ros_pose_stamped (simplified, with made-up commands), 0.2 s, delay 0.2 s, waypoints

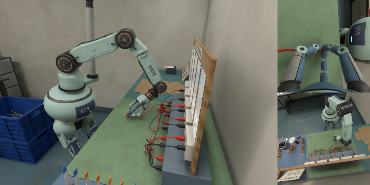R 329 128 34, -48 -60 -64, -88 28 39, 7, tips 0 -13 146, 5 3 143, -12 9 146. Base. Camera 860 -543 556, -52 75 -40, 82 57 -1
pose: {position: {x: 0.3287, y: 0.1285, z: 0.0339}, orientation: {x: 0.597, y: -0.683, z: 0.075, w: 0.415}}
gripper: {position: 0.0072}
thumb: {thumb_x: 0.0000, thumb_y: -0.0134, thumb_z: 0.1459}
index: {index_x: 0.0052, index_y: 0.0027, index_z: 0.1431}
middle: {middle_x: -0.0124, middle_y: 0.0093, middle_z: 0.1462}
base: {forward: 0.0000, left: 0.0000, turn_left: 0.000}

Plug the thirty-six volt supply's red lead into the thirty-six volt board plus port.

pose: {position: {x: 0.3291, y: 0.1292, z: 0.0369}, orientation: {x: 0.596, y: -0.683, z: 0.075, w: 0.416}}
gripper: {position: 0.0000}
thumb: {thumb_x: 0.0000, thumb_y: -0.0075, thumb_z: 0.1430}
index: {index_x: 0.0042, index_y: 0.0027, index_z: 0.1431}
middle: {middle_x: -0.0054, middle_y: 0.0033, middle_z: 0.1432}
base: {forward: -0.0006, left: 0.0002, turn_left: 0.000}
